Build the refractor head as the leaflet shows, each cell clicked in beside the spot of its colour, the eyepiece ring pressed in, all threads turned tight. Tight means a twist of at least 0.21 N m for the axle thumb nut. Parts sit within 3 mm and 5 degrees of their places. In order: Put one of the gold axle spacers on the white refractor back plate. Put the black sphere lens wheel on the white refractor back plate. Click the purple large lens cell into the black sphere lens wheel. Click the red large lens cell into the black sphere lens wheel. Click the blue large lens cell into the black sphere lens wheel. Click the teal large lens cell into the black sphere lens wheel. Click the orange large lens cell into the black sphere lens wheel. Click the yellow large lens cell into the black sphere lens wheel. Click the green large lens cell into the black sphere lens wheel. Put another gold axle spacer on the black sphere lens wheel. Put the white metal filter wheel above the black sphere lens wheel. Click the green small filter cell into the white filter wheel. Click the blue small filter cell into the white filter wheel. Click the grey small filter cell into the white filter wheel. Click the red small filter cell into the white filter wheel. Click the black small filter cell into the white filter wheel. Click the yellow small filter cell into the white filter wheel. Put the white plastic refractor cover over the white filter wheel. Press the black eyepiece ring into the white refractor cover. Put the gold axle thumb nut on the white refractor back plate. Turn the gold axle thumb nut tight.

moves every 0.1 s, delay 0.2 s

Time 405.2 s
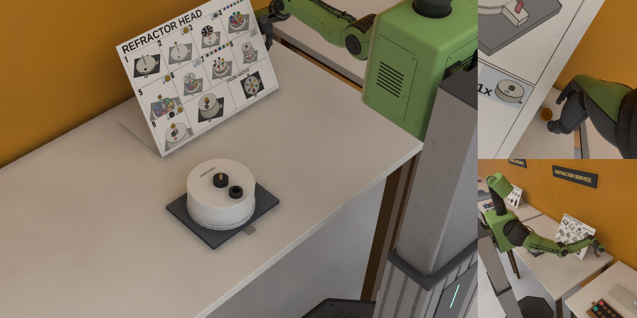C545 R517809683500600500445500584025t515519624i515575626m507544575r490540566e577751607

R500501500
R498509500
R496517500500499500500
R496519500
R498518500
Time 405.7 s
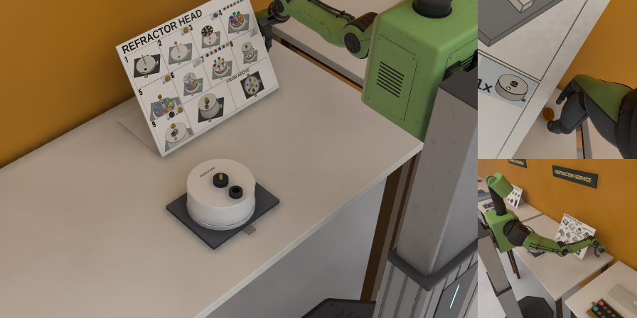C545 R517811683500600500445500584025t515519624i515575626m507544575r490540566e577750607

R499513500
R500508500
R500504500501500500500
hold
R500501499500500500500
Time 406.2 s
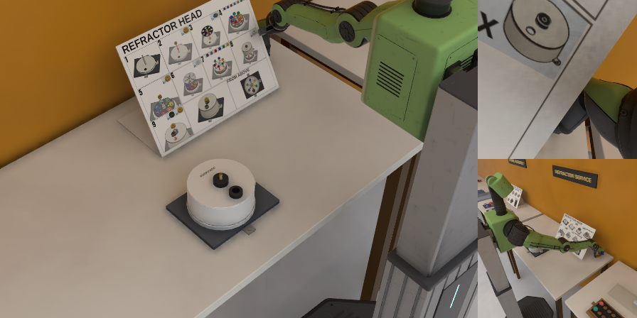C545 R515819683500600500444500583025t515519624i515575625m507544575r490540566e573744610

hold
R500499500
R500492500i501500500
R500482500
R500471500500501500500
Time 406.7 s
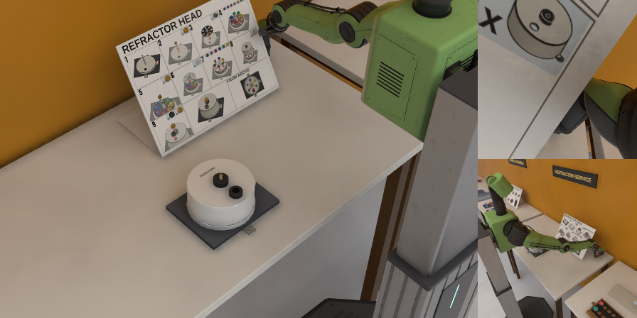C545 R515819683500600500444500583026t515519624i515575626m507544575r490540566e573744610

R500464500
R500460500
R500462499
R500470500
R500481500
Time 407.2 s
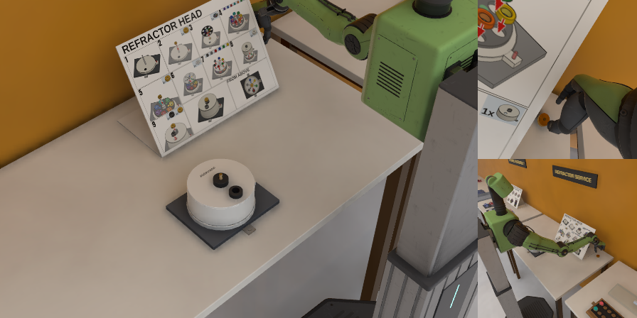C545 R515801683500600500445499583026t515519624i516575625m507544575r490540566e577751607

R499491500
hold
hold
R500500500
B501500499
B505500489
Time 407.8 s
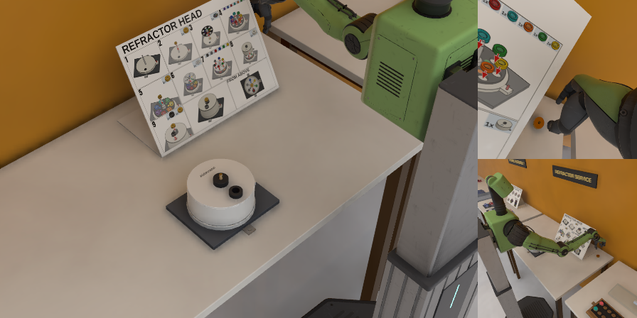C545 R515794683500600500445500583026t515519624i516575625m507544575r490540566e577750607

B513500472
R501501502500501500500 B521499455
B526499446
B526499447
B522499455
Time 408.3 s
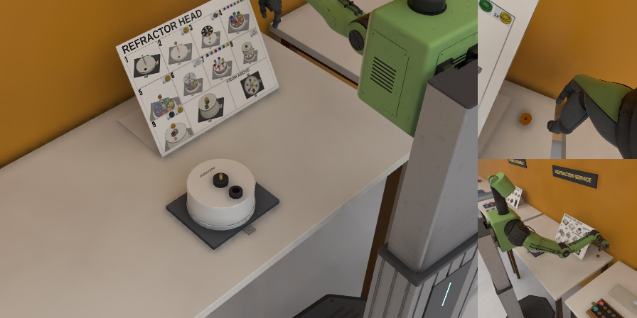C545 R523793689500600501450499586026t515519624i516575626m507544575r490540566e581751612

B514500471
R500498497500500500500
R499498497
hold
hold
